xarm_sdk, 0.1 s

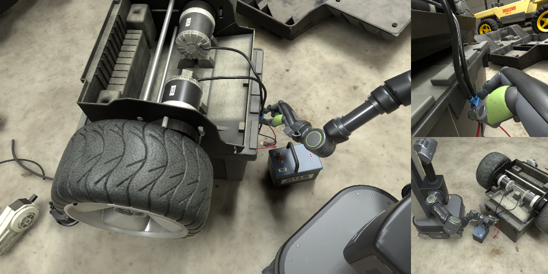R 528 -120 239, 67 47 -57, 62 -78 8, 8, tips 15 32 114, 21 62 112, 7 51 61, -12 48 55, -26 45 51. Camera 172 295 1119, 42 -23 -88, -63 -77 -10
arm.set_servo_cartesian([527.8, -120.4, 238.8, 171.9, -54.7, 45.1])
arm.set_gripper_position(83)
arm.move_thumb(14.6, 32.1, 114.1)
arm.move_index(21.4, 62.3, 112.3)
arm.move_middle(6.7, 50.5, 61.4)
arm.move_ring(-11.8, 47.8, 54.9)
arm.move_little(-25.9, 45.2, 51.2)

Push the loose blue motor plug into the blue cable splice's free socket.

arm.set_servo_cartesian([526.7, -120.1, 239.1, 171.9, -54.7, 45.1])
arm.set_gripper_position(0)
arm.move_thumb(20.1, 57.8, 104.2)
arm.move_index(22.3, 46.3, 106.9)
arm.move_middle(6.8, 50.6, 61.4)
arm.move_ring(-11.8, 47.5, 55.0)
arm.move_little(-25.7, 45.2, 51.2)
